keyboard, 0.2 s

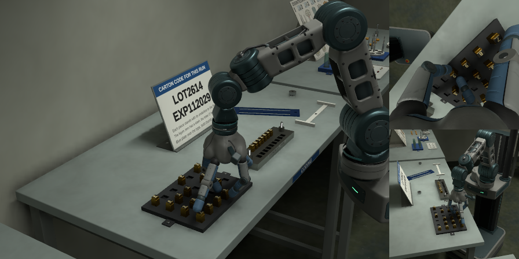R 59 664 1080, 0 100 0, -83 0 55, 21, tips 0 -20 157, 124 0 138, 0 20 158, -124 0 138. Base. Camera 1604, -1 42 91, 100 3 0

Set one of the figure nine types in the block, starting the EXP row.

> f4 x1
